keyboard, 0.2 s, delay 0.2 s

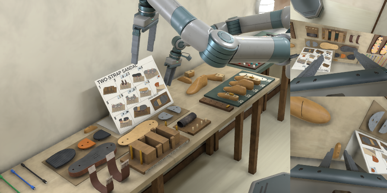R 55 945 1978, -32 94 -12, -50 -27 -82, 43. L -50 511 1361, -18 98 9, -44 0 -90, 128. Base. Camera 1001, -4 46 89, 100 8 0

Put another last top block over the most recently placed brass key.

R> a7 f20
